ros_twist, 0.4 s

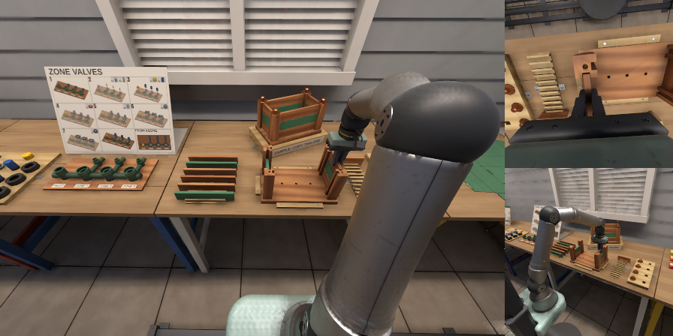R 519 -154 975, 0 0 -100, 1 100 0, 10. Base. Camera 14 151 1446, 71 1 -71, 1 -100 0

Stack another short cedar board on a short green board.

twist: {linear: {x: 0.001, y: 0.000, z: -0.020}, angular: {x: 0.00, y: 0.00, z: 0.00}}
gripper: {position: 0.029}
cmd_vel: {linear: {x: 0.000, y: 0.000}, angular: {z: 0.000}}
